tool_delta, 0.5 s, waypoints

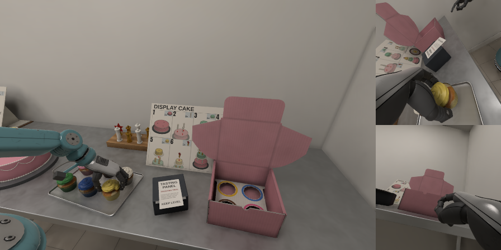R 212 541 151, -32 51 80, 36 -71 60, 0, tips 33 78 95, 29 110 121, 5 40 64. L -279 491 448, -9 100 3, -97 -8 -24, 57, tips 15 -11 124, 21 -83 126, 4 -82 125. Base. Head 39 28. Camera 1408, 0 47 89, 100 0 0

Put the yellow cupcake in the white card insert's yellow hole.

R500500500t500500500i500500500m500500500 L537376408500500501485t501497500i500503500m500500500 B500500500
